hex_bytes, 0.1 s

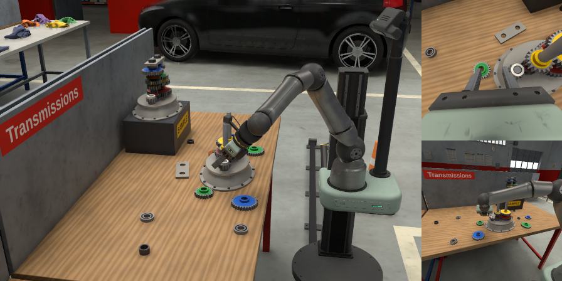R 17 740 1547, -59 75 30, 44 -1 90, 48. Camera 863, -1 39 92, 100 2 0

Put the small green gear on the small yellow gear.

7DD74A8B47DC7FE841911
